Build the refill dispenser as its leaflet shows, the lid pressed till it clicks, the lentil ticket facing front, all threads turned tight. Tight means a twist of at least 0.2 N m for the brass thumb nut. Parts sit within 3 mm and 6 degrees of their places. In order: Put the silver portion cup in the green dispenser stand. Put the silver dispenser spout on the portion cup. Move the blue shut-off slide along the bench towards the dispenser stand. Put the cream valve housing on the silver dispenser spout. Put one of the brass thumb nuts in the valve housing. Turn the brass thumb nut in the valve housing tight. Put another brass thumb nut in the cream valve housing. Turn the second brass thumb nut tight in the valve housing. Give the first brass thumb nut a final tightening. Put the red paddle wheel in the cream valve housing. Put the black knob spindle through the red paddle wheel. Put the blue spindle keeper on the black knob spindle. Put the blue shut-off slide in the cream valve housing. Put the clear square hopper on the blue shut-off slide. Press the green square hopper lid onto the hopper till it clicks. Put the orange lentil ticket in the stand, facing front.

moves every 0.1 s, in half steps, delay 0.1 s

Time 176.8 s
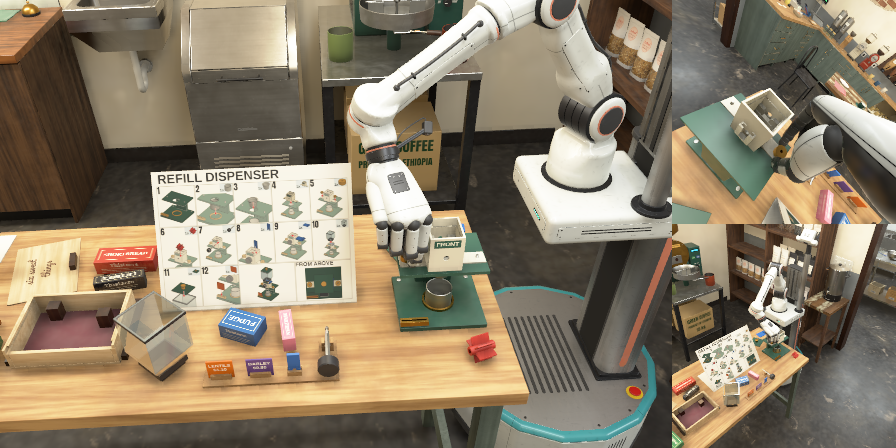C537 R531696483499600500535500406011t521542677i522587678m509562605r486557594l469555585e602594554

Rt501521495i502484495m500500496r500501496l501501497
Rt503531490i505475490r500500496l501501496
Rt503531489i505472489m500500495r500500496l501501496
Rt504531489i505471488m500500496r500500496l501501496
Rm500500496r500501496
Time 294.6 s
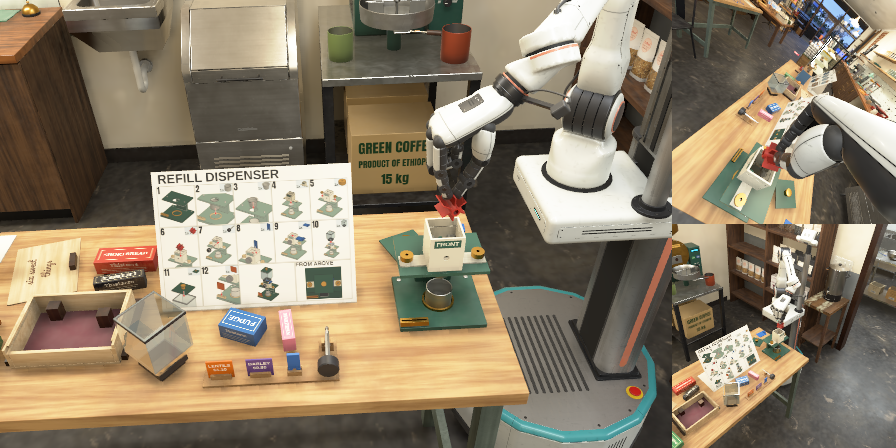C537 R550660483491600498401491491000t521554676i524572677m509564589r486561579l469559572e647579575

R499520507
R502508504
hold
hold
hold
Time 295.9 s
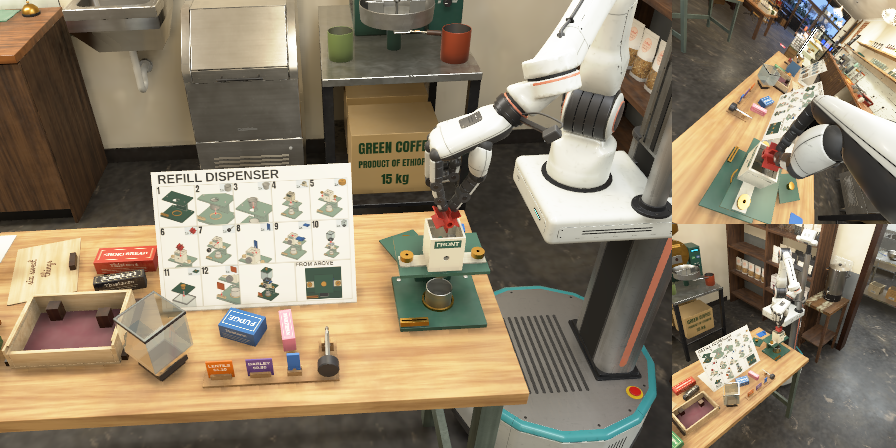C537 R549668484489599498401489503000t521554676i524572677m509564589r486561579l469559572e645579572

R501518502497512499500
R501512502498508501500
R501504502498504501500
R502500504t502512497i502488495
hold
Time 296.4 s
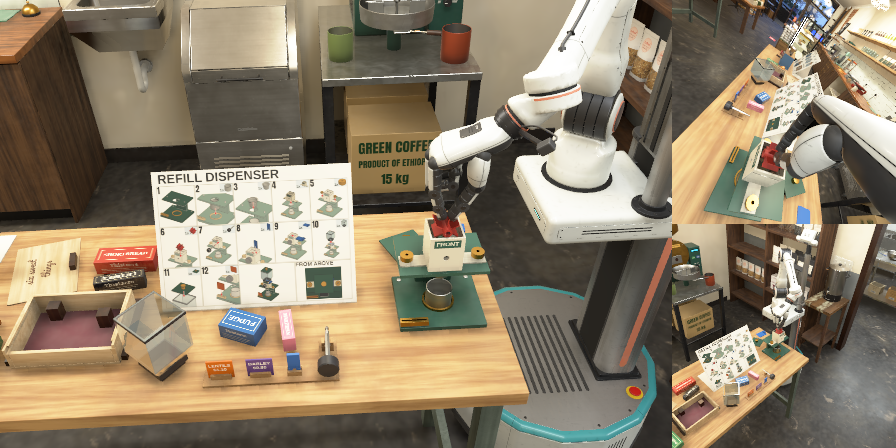C537 R549671484489599496401489510000t521554676i524572677m509564589r486561579l469559572e644579570

hold
hold
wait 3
R501504502
R502512504500502500500
R502514504
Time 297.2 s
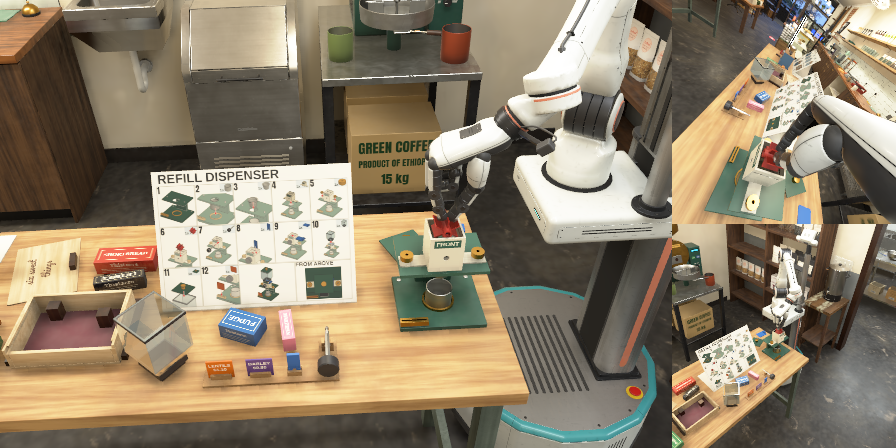C537 R549673484489599496401490511000t521554676i524572677m509564589r486561579l469559572e644579570

R501512502
R501506502
hold
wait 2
R501504502
R501508502
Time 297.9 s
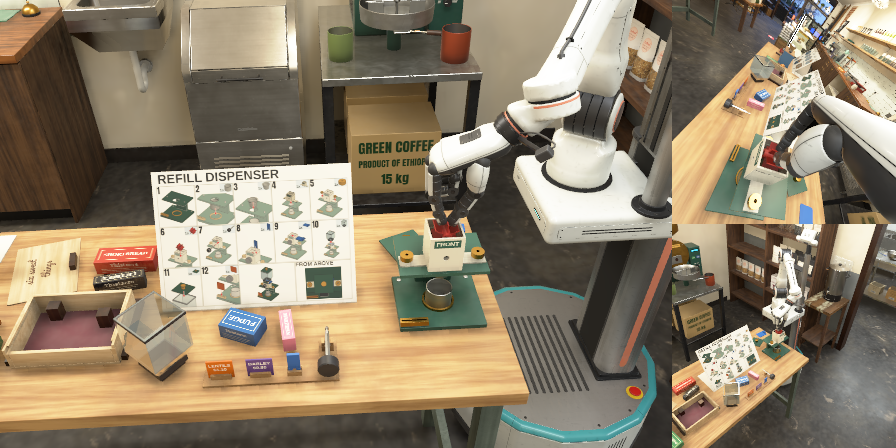C537 R550674484489599496401489511000t521554676i524572677m509564589r486561579l469559572e643579569

R500510504
R500508504
R501510502
R501510502
R501510502
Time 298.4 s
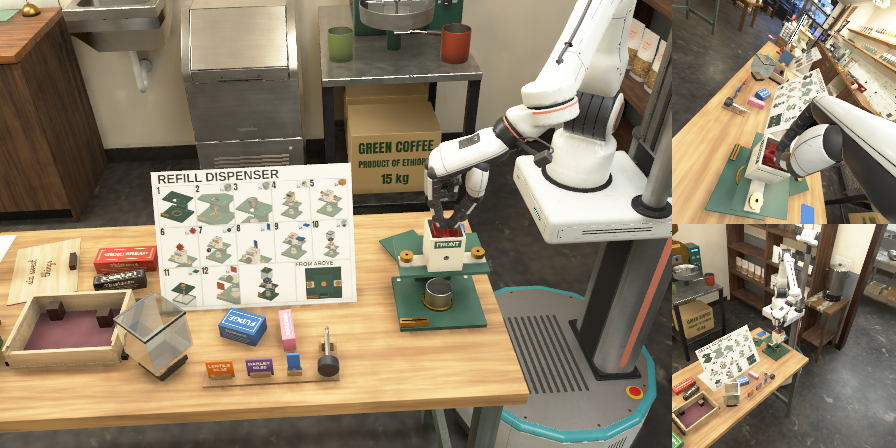C537 R550678484489599497401490511000t521554676i524572677m509564589r486561579l469559572e643579568

R501508502
R501508502
R501508502
R501508502
R501508502
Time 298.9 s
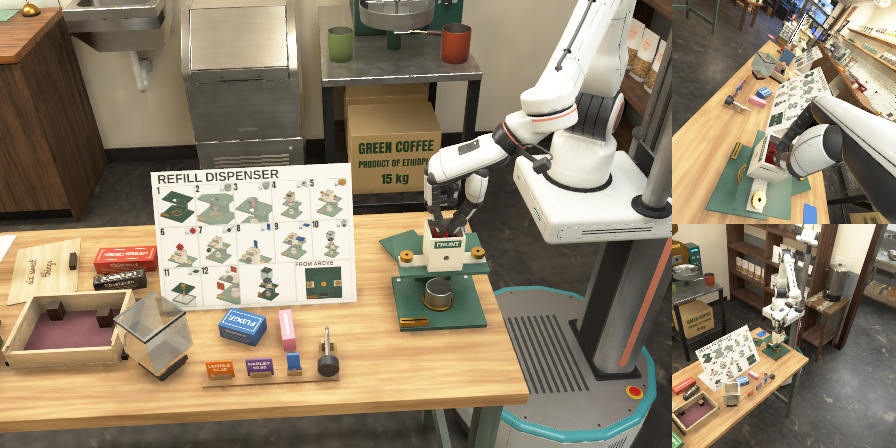C537 R549680484489599496401489511000t521554676i524572677m509564589r486561579l469559572e642579567

R502506504
hold
hold
R501498502
Rt501509497i501490496
Rt500503499i500497499
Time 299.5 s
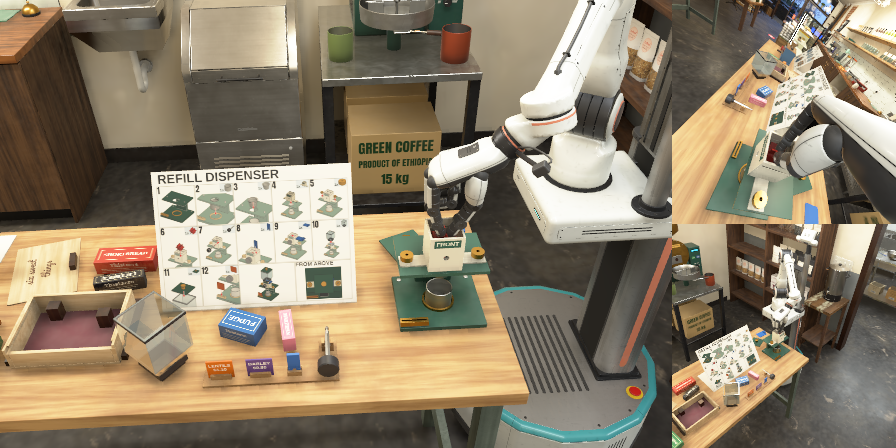C537 R550682484489599496401490511000t521554676i524572677m509564589r486561579l469559572e642579567

Rt500499500i500501500
Rt500499500i500501500
Rt500498500i500501500
Rt500497500i500502500
Rt500495500i500503499
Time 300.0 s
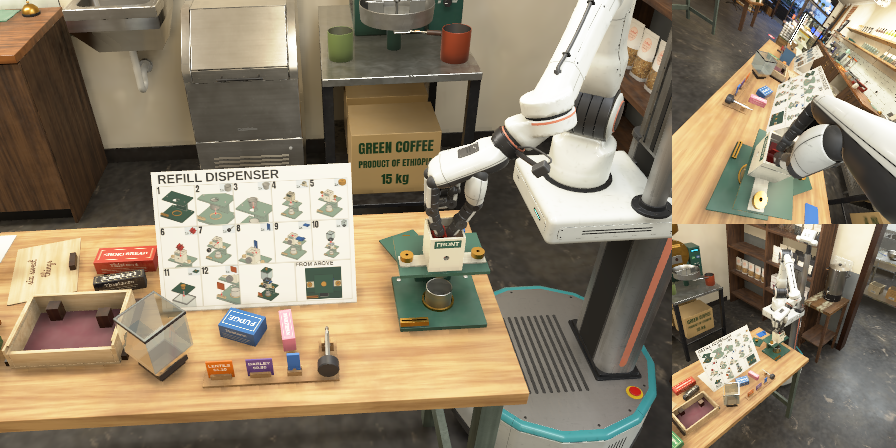C537 R549682484489599496401490511000t521553676i524575678m509564589r486561579l469559572e642579567

Rt500494500
hold
Rt500493502
Rt500492502
hold
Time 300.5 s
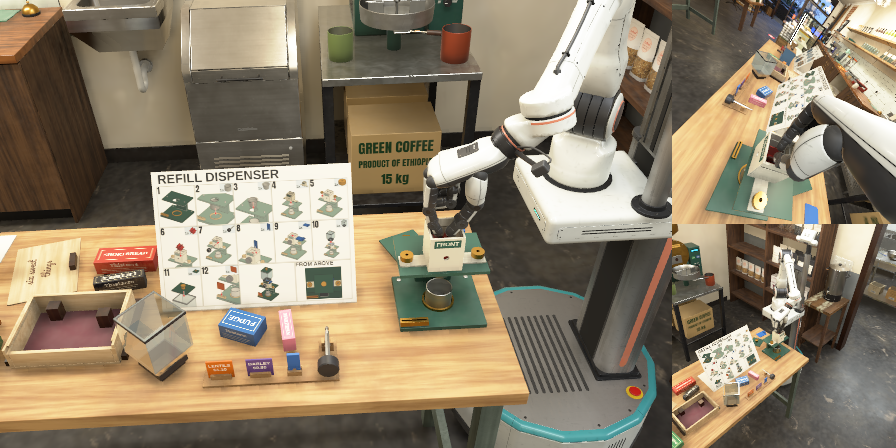C537 R549681484489599496401490511000t521552675i524578677m509564589r486561579l469559572e642579567

Rt500492502
Rt500491502
Ri500500501
R504496503t500490503
R505478502
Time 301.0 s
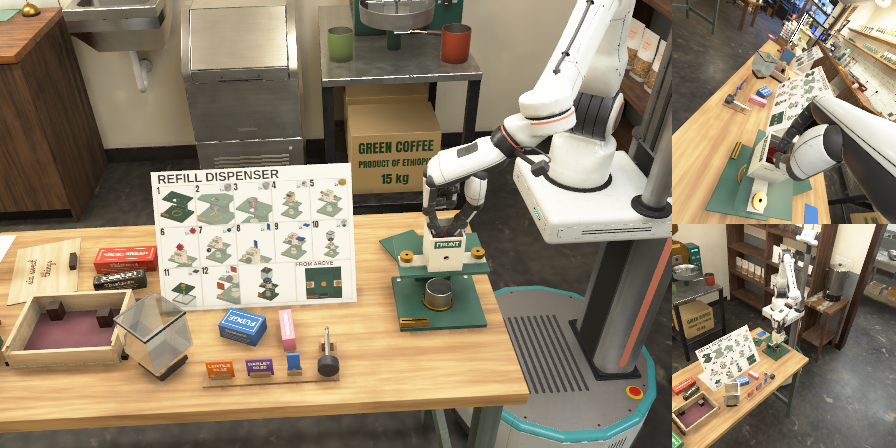C537 R549681484489599496401490511000t521551675i524578677m509564589r486561579l469559572e642579567

R505460502t500490502
R504452503t499493501
R501456502
R499470503t500506499i499503500m500497505r500498506l501497504
R501484502t500508499i499504500m500499505r500498505l501496505
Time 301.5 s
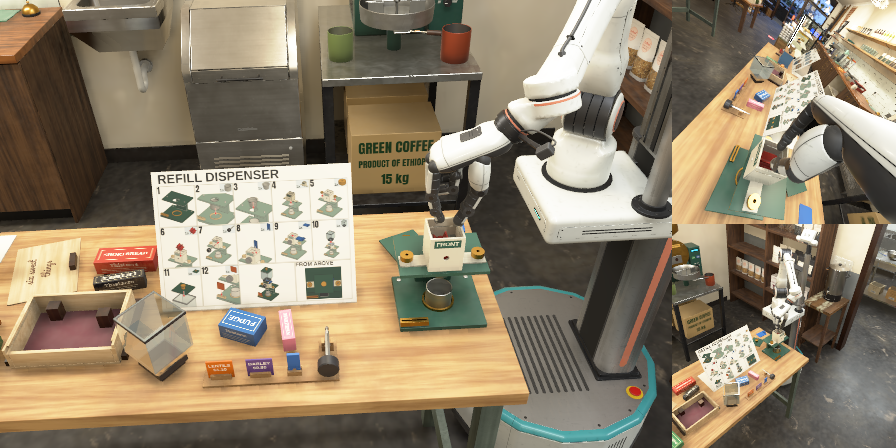C537 R550672484489599496401489511008t521541678i524578678m509564589r486561580l469559573e644579570

R501492502t500507499i499504500m500499510r500497509l500499506
Ri499503501l501500504
Rm500500504r500499506
Rm500500503l501500502
Rm499500503r500500503l500500502
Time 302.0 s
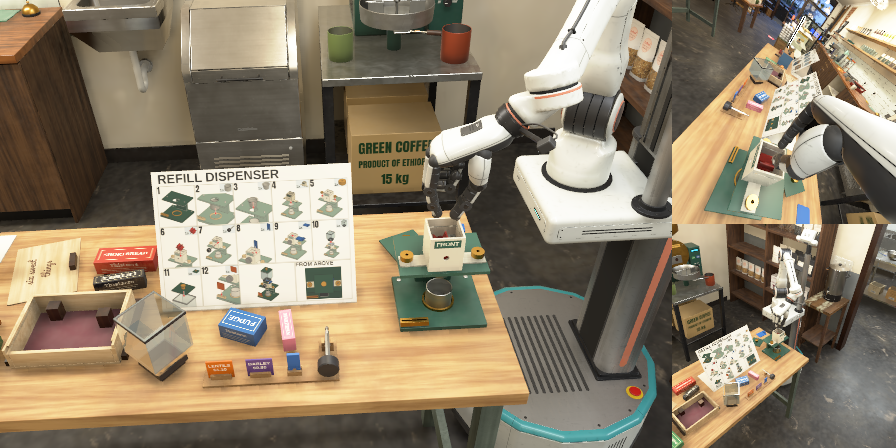C537 R550670484489599496401490511002t521549677i522583679m509562600r486557591l470556580e644579570

Rm499500503l500500502
Rm500500503l500500503
Rr500500501
R501496502t500498500i500502500l501499502
R501478502t500492500i499508500
R501458502t500487500i499513500
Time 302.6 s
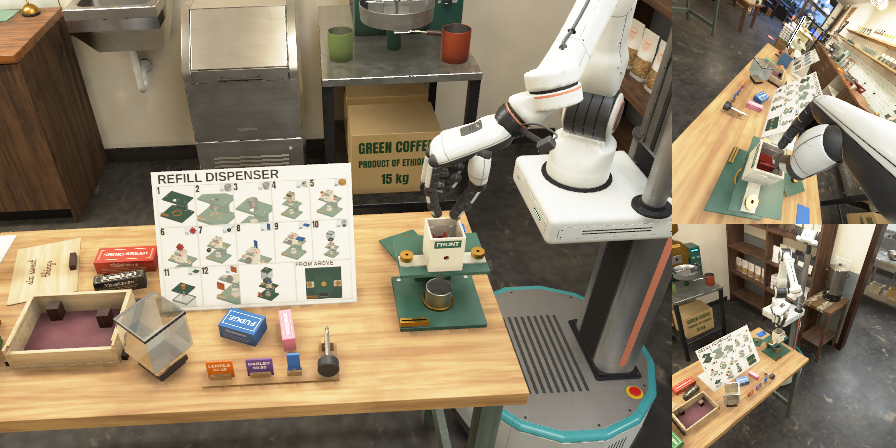C537 R550670484489599497401490511004t521548677i522584678m509562605r486557594l470555585e644579571

R500452504t500484500i499516500
R499458503t500487500i499513500
R501474502i500508500
hold
hold
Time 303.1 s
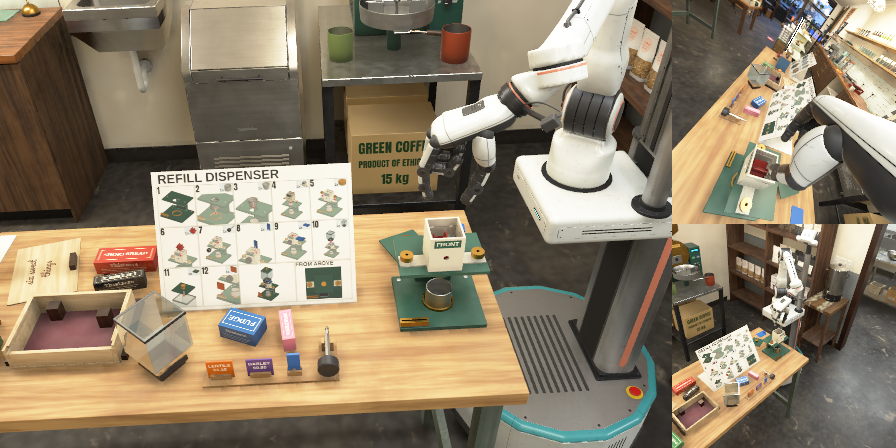C537 R550660484489599496401489511032t521530677i521603678m509562605r486557594l470555585e646579573

hold
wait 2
B500501499
B498504498
B496508495
B494513492
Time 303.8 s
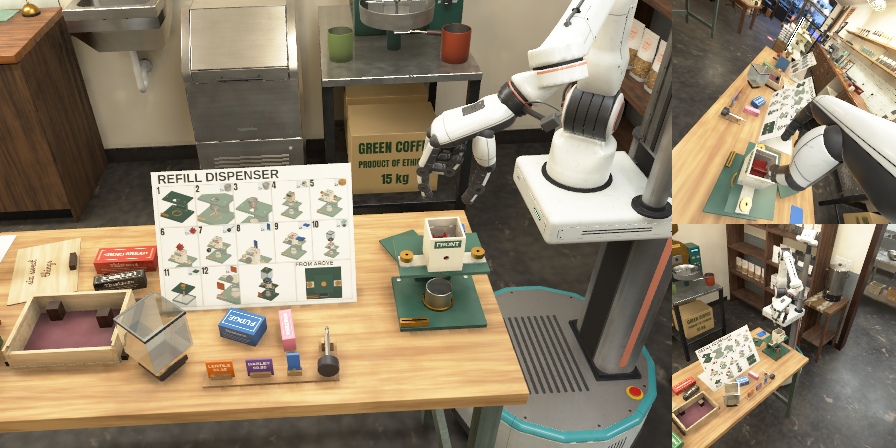C537 R550660484489599496401490512033t521529677i522604678m509562605r486557594l470555585e646579571

B492518490
B491522487
B489526484
B487530482
B485535480
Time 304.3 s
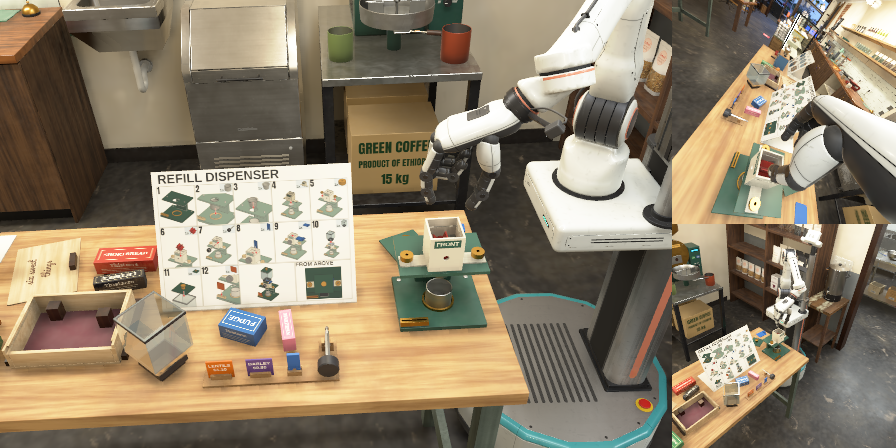C537 R550660479489599497402490516033t521529677i522604678m509562605r486557594l470555585e651579563

B484539478
B483542475
B481546473
B479550471
B478553469
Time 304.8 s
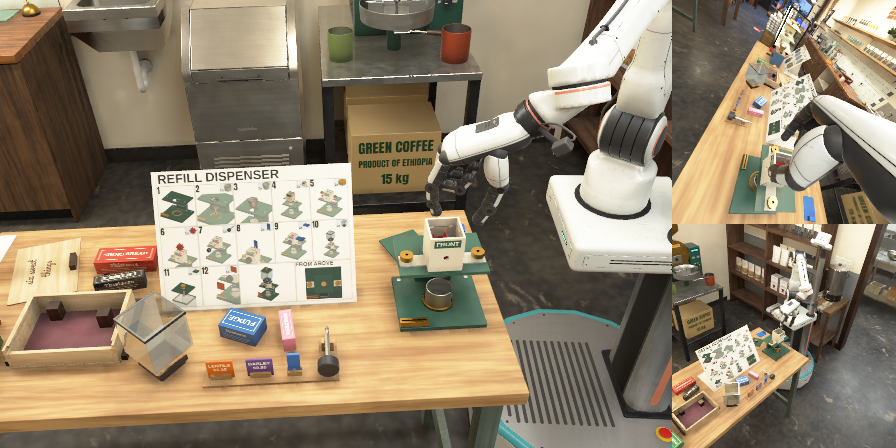C537 R552660467489599498404490525033t521529677i522604678m509562605r486557594l470555585e661579537

B478555468
B477558466
B476561463
B475563463
B474565462
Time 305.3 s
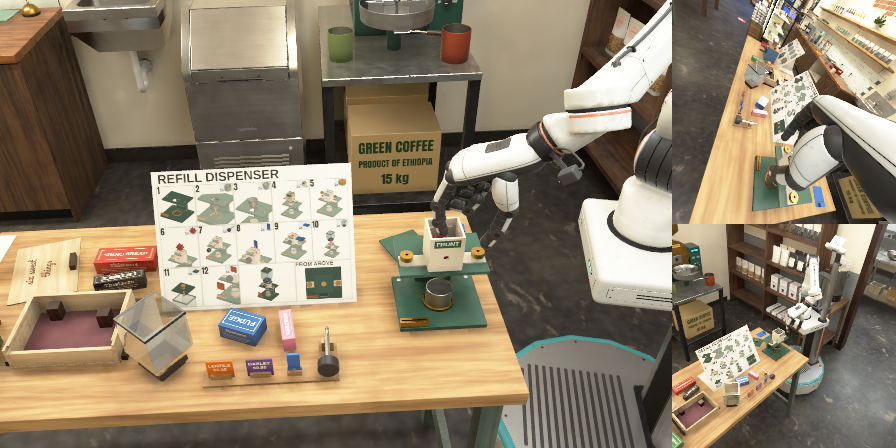C537 R552660450489599500408490538033t521529677i522604678m509562605r486557594l470555585e669579506

B473566461
B473567461
B472569460
B472569459
B472570459
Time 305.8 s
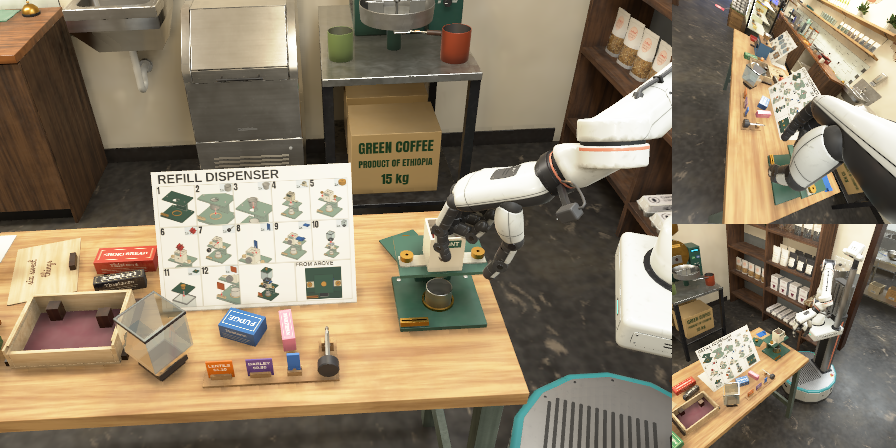C537 R550660432489599501414490551033t521529677i522604678m509562605r486557594l470555585e674579469

B472571459
B473570459
B473569459
B473567460
B473568460
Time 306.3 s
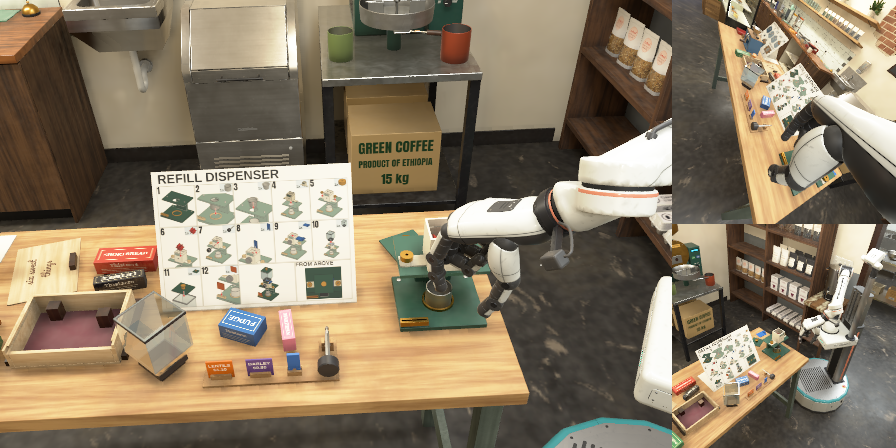C537 R544660413489599503423490563033t521529677i522604678m509562605r486557594l470555585e672579431

B474565462
B474564463
B475562464
B476560465
B477558466
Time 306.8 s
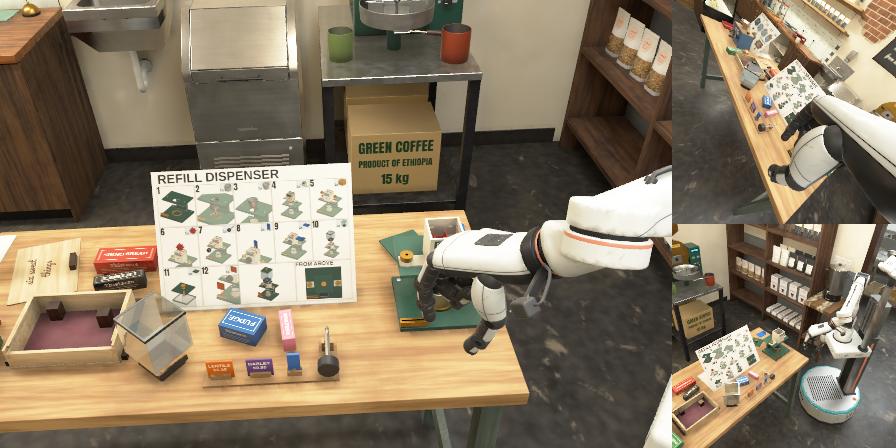C537 R537660397489599505433489574033t521529677i522604678m509562605r486557594l470555585e666579397

B478555468
B479550470
B480548471
B481545473
B483541476
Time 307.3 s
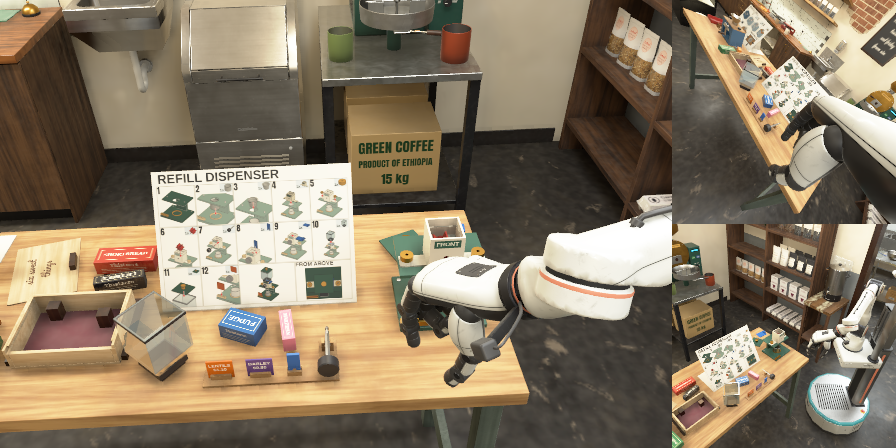C537 R529660385490599506442490581033t521529677i522604678m509562605r486557594l470555585e658579371

B484537478
B486533480
B488529483
B490525485
B491520488
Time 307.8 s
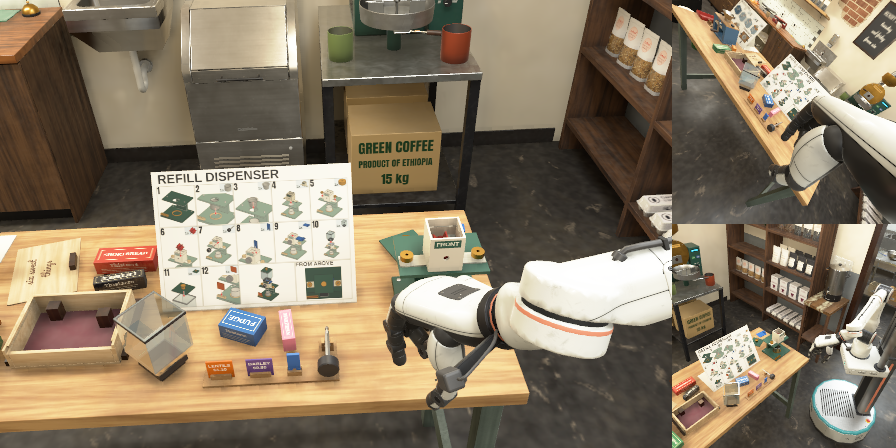C537 R523660378490599507448489585033t521529677i522604678m509562605r486557594l470555585e651579355

B493516491
B495511494
B497506496
hold
hold
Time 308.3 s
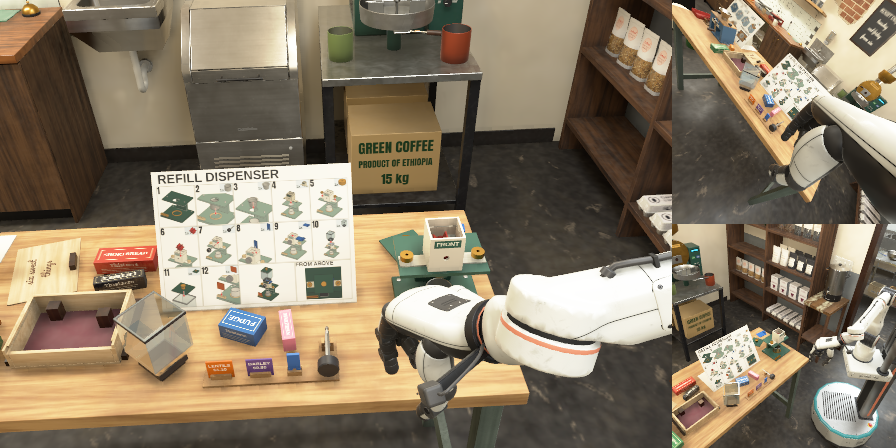C537 R521660375491599507451489586033t521529677i522604678m509562605r486557594l470555585e649579350

R502500504500502500500
R496506511496510502500
R492514521495520504500
R488522532493532508500
R486528540492540511500
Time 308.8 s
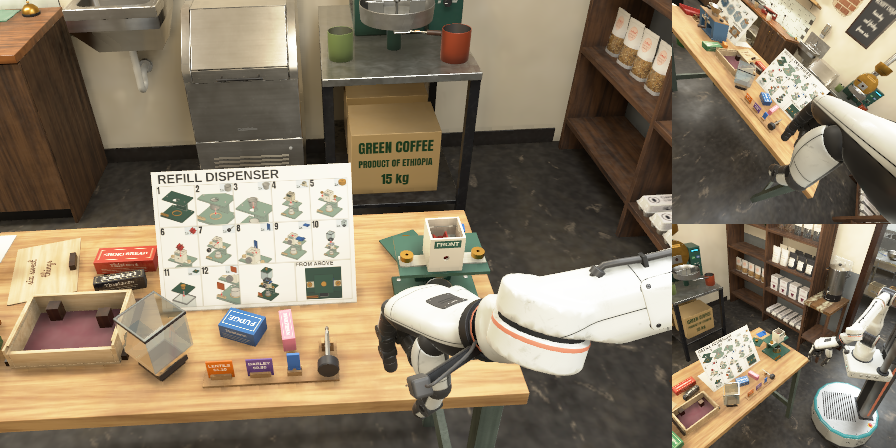C537 R519663378489599505460491591033t521529677i522604678m509562605r486557594l470555585e644579350

R485534543490546511500
R485536543491550513500
R486538542492552517500
R488538541494552516500
R487538539495550518500
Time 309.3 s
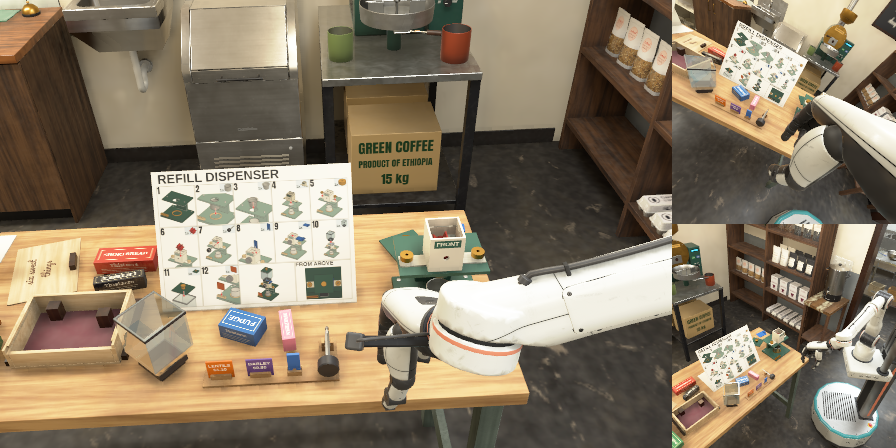C537 R514672389478597503506498600033t521529677i522604678m509562605r486557594l470555585e629582351

R487538537497548517500
R487540537499550516500
R485538538501550517500
R485540538502550519500
R486542535504550518500
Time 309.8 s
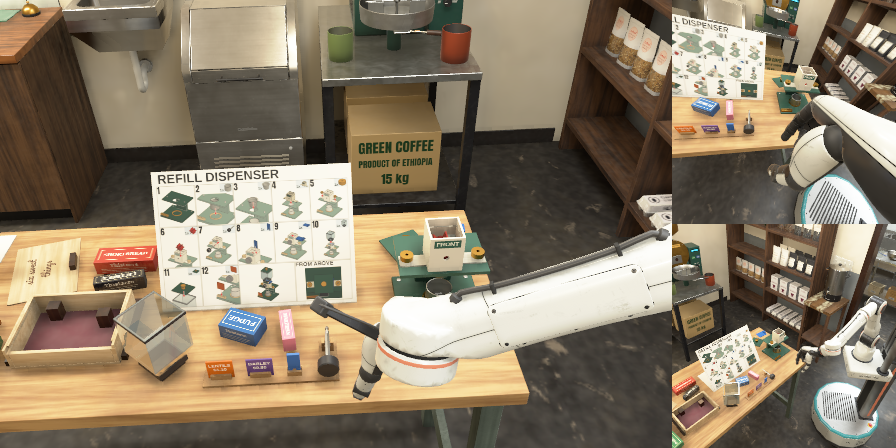C537 R509683400466593514551506586033t521529677i522604678m509562605r486557594l470555585e613588353

R486542535506548517500
R484542536506548517500
R482544537508548516500
R481548540509550515500
R479550541511550515500
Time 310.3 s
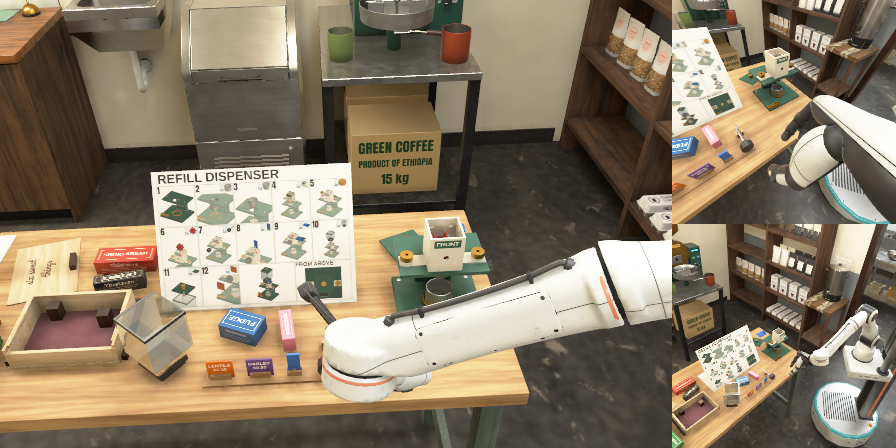C537 R503695411464586536583513554033t521529677i522604678m509562605r486557594l470555585e595601357

R479548541511546515500
R480546538510540511500
R481542535509536509500
R482542533510530507500
R484540532510524507500
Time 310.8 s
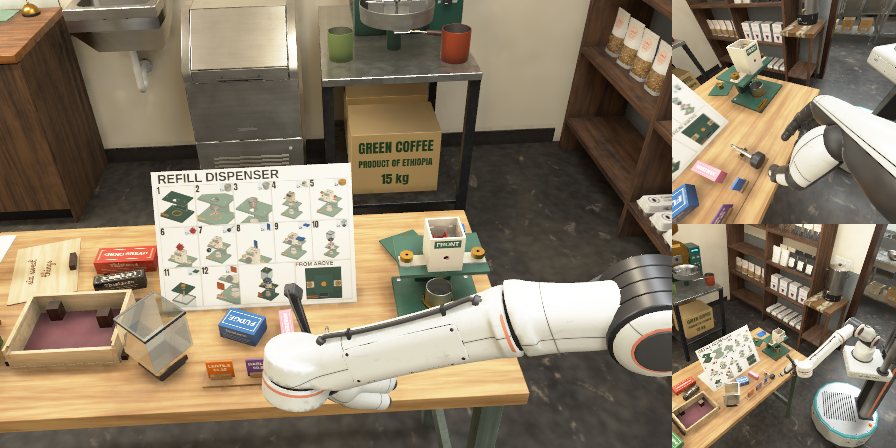C537 R498707422473579555596518521033t521529677i522604678m509562605r486557594l470555585e580617361

R488536530507518506500
R490532527504512505500
R495522518502506504500
R498512510
R500502504
